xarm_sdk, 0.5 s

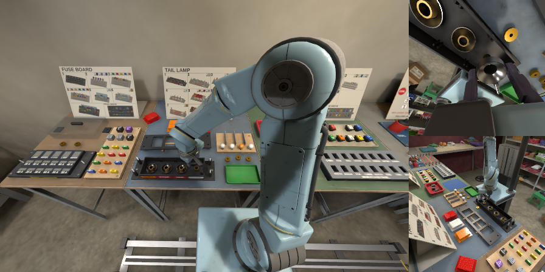R 322 254 85, 0 0 -100, 81 -58 0, 46. Base. Camera 18 186 615, 66 1 -76, 2 -100 0
arm.set_servo_cartesian([322.1, 253.7, 84.5, -179.9, 0.2, 54.5])
arm.set_gripper_position(548)
base.move(0.0, 0.0, 0.0)

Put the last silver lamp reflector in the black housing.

arm.set_servo_cartesian([314.1, 241.5, 46.2, -179.9, 0.2, 54.5])
arm.set_gripper_position(448)
